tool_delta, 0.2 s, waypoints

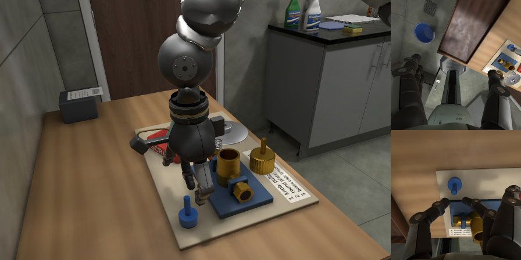R -17 344 388, 1 100 -1, -39 1 92, 25, tips 0 -22 145, 23 96 134, 0 20 146, -23 100 131. L 237 36 95, 0 100 0, -69 0 73, 126, tips 0 76 145, 23 -74 147, 0 -74 147, -23 -74 147. Camera 428, -2 50 87, 100 5 0

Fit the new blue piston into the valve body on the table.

R517499508499500500491t500505500i500506494m500496500r500503497 L501500501500500500500
